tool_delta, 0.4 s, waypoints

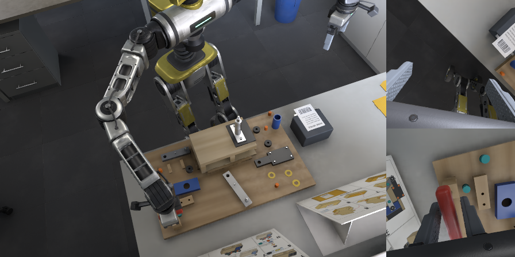R -171 964 276, 0 100 0, -30 0 95, 30. L 448 799 875, 0 100 -1, -66 0 -75, 110. Base. Camera 1109, -9 84 53, 99 10 0

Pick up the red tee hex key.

R500500500500501500492 B500500500
